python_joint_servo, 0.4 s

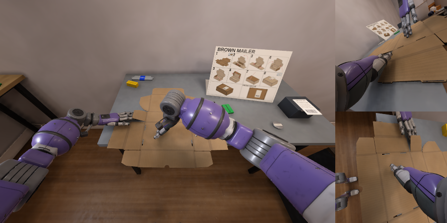R joints 66 19 -64 97 49 -99 20, 389 -24 874, -40 -40 -82, 58 58 -57, 30, tips 55 104 74, 27 143 97, 4 154 101, -18 145 97. L joints 49 37 -26 54 98 -64 -83, 519 267 788, 8 -23 -97, -49 84 -24, 29, tips 55 -104 75, 27 -143 97, 5 -153 102, -18 -145 97. Torso joints 482. Base. Head 0 49. Camera 136 -1 1370, 66 0 -75, 0 -100 0
right.servo_j([1.158, 0.324, -1.123, 1.699, 0.860, -1.735, 0.346])
right.gripper.move(0.030)
right.move_thumb(0.055, 0.104, 0.074)
right.move_index(0.027, 0.143, 0.097)
right.move_middle(0.004, 0.154, 0.101)
right.move_ring(-0.018, 0.145, 0.097)
left.servo_j([0.850, 0.638, -0.450, 0.943, 1.702, -1.109, -1.445])
left.gripper.move(0.029)
left.move_thumb(0.055, -0.104, 0.075)
left.move_index(0.027, -0.143, 0.097)
left.move_middle(0.005, -0.153, 0.102)
left.move_ring(-0.018, -0.145, 0.097)
torso.move(0.482)
base.move(0.000, 0.000, 0.000)
head.move(0.000, 0.851)

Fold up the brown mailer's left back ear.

right.servo_j([1.170, 0.294, -1.136, 1.631, 0.879, -1.760, 0.330])
right.gripper.move(0.032)
right.move_thumb(0.056, 0.104, 0.074)
right.move_middle(0.004, 0.157, 0.098)
left.servo_j([0.871, 0.665, -0.486, 0.997, 1.669, -1.107, -1.373])
left.gripper.move(0.030)
left.move_thumb(0.056, -0.104, 0.075)
left.move_index(0.027, -0.144, 0.096)
left.move_middle(0.004, -0.153, 0.102)
